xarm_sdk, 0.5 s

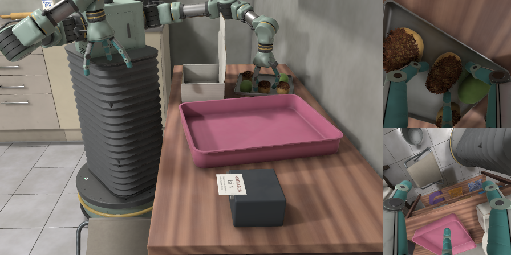R 402 -204 1005, 3 11 -99, -1 99 11, 142, tips 0 -82 147, 71 41 147, -71 41 147. L 587 406 825, 0 -1 -100, 12 -99 1, 80, tips 0 48 147, 42 -24 146, -42 -24 147. Base. Camera 1463 -703 1347, -69 56 -46, 64 77 -2
right.set_servo_cartesian([401.5, -204.4, 1005.3, 173.6, 1.5, -179.6])
right.set_gripper_position(850)
right.move_thumb(0.0, -81.9, 146.7)
right.move_index(70.7, 40.8, 146.7)
right.move_middle(-70.7, 40.8, 146.7)
left.set_servo_cartesian([586.7, 405.9, 825.1, 179.6, 0.0, 7.1])
left.set_gripper_position(481)
left.move_thumb(0.0, 48.3, 146.5)
left.move_index(41.9, -24.0, 146.4)
left.move_middle(-41.7, -24.0, 146.6)
base.move(0.0, 0.0, 0.0)

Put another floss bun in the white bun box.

right.set_servo_cartesian([401.5, -204.4, 1005.3, 173.7, 1.5, -179.6])
right.move_thumb(0.0, -81.8, 146.7)
right.move_middle(-70.7, 40.8, 146.8)
left.set_servo_cartesian([586.9, 405.5, 825.3, 179.6, 0.0, 7.1])
left.set_gripper_position(310)
left.move_thumb(0.0, 33.5, 145.8)
left.move_index(29.8, -17.2, 146.4)
left.move_middle(-30.0, -17.1, 146.7)
base.move(0.0, -0.1, 0.0)
